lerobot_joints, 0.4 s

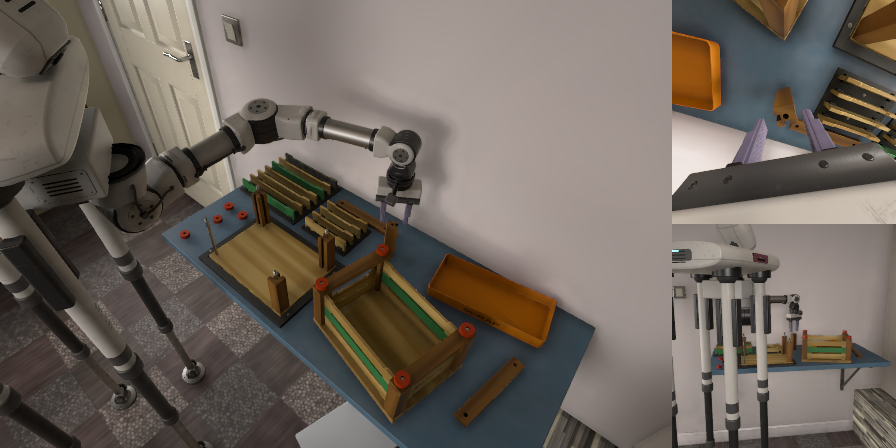R joints -30 99 94 74 81 89 74, 853 -70 141, 0 0 -100, -89 45 0, 50. Torso joints 621. Base. Camera 446 -739 873, 24 67 -70, 94 -33 1
{"j1.pos": -30.5, "j2.pos": 98.6, "j3.pos": 93.8, "j4.pos": 73.7, "j5.pos": 80.5, "j6.pos": 88.7, "j7.pos": 74.1, "grip.pos": 46, "t1.pos": 620.8, "forward.pos": 0.0, "left.pos": 0.0, "turn_left.pos": 0.0}

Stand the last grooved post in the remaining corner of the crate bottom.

{"j1.pos": -30.4, "j2.pos": 98.3, "j3.pos": 94.0, "j4.pos": 73.5, "j5.pos": 80.8, "j6.pos": 88.4, "j7.pos": 74.2, "grip.pos": 46, "t1.pos": 620.8, "forward.pos": 0.1, "left.pos": -0.2, "turn_left.pos": 0.0}
